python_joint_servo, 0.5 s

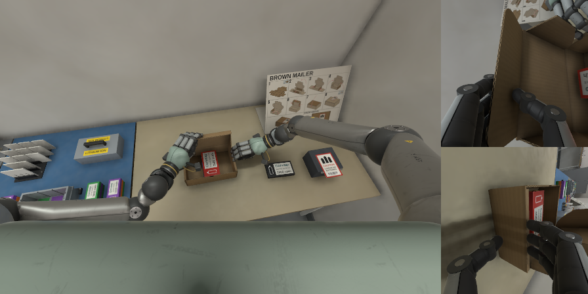R joints 58 33 -101 64 -34 39 23, 498 -80 66, -16 79 -59, -12 58 81, 36, tips 0 -27 145, 23 27 147, 0 27 147, -23 27 147. L joints 25 52 -93 118 52 -18 43, 488 97 232, 88 -44 -18, -23 -6 -97, 0, tips 0 5 143, 23 -18 148, 0 -11 147, -23 -4 145. Torso joints 903. Base. Head 0 60. Camera 116 -1 813, 50 0 -87, 0 -100 0
right.servo_j([1.012, 0.579, -1.765, 1.110, -0.585, 0.685, 0.399])
right.gripper.move(0.036)
right.move_thumb(0.000, -0.027, 0.145)
right.move_index(0.023, 0.027, 0.147)
right.move_middle(0.000, 0.027, 0.147)
right.move_ring(-0.023, 0.027, 0.147)
left.servo_j([0.445, 0.906, -1.621, 2.061, 0.905, -0.307, 0.746])
left.gripper.move(0.000)
left.move_thumb(0.000, 0.005, 0.143)
left.move_index(0.023, -0.018, 0.148)
left.move_middle(0.000, -0.011, 0.147)
left.move_ring(-0.023, -0.004, 0.145)
torso.move(0.903)
base.move(0.000, 0.000, 0.000)
head.move(0.001, 1.046)

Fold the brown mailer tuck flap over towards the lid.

right.servo_j([1.011, 0.568, -1.772, 1.097, -0.590, 0.675, 0.403])
right.gripper.move(0.020)
right.move_thumb(0.000, -0.028, 0.145)
right.move_index(0.023, 0.018, 0.145)
right.move_middle(0.000, 0.018, 0.145)
right.move_ring(-0.023, 0.018, 0.145)
left.servo_j([0.310, 0.622, -1.593, 1.470, 1.225, 0.250, 0.630])
left.move_thumb(0.000, -0.005, 0.138)
left.move_index(0.023, -0.005, 0.145)
left.move_middle(0.000, -0.001, 0.143)
left.move_ring(-0.023, 0.004, 0.142)
torso.move(0.902)
